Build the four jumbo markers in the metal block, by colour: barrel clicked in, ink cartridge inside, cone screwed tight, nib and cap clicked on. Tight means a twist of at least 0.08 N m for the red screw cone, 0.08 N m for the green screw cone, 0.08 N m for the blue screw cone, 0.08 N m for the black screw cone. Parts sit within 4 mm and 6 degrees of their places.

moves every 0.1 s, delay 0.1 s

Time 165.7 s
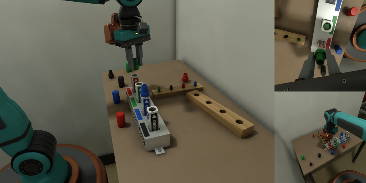C529 R492570405500600501431500427026

R504506464499448500500
R504509469499456500500
R503510477499467500500
R502510485499477499500
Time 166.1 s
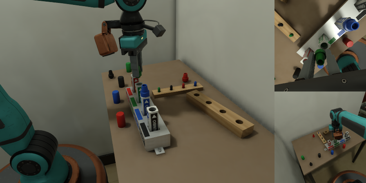C529 R493572395500600500473500404026

R500506491500487499500
R499503496
R499501499500498500500
R499500500
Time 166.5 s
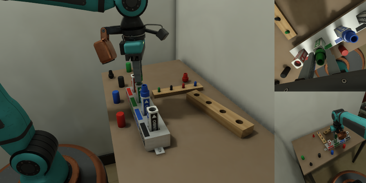C529 R493574392500600500488500401026

hold
hold
R499501500
R499504500
R499506500
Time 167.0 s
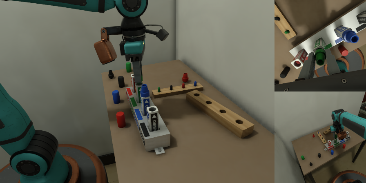C529 R493575392500600500488500401026

R499506499500503500500
R499504499500522500500
R499501500500543500500
R499502500500559500500
